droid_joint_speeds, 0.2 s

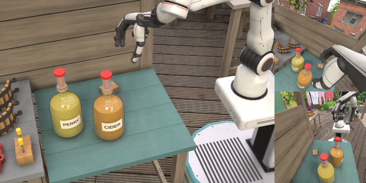R joints -19 7 80 -72 97 72, 659 48 453, 31 2 -95, 27 -96 6, 85, tips 21 13 177, 34 119 178, 9 119 178, -14 57 94, -31 55 85. Torso joints 410. Camera 908 1170 1266, -19 -72 -66, -97 25 0

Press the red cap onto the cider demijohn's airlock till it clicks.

done
